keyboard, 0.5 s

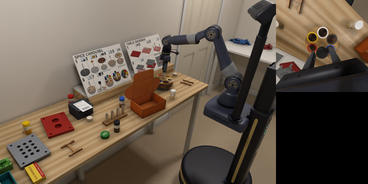R 245 730 1636, 0 100 -1, 13 -1 -99, 46. Base. Camera 902, 2 50 86, 100 -5 0

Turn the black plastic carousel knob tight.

> k1 q60
